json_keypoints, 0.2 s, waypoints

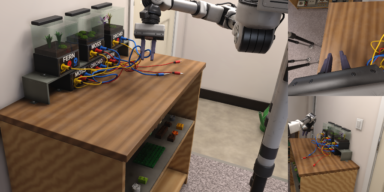R 594 24 151, -17 49 -85, 95 32 0, 24. Camera 165 1032 525, 35 -83 -44, -91 -42 5
{"arm": {"points": [614.1, -35.4, 253.2, 572.8, 16.7, 150.9, 614.8, 30.9, 150.8]}}

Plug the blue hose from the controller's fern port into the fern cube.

{"arm": {"points": [616.4, -59.9, 248.0, 561.3, -23.6, 145.4, 597.2, 2.5, 144.9]}}
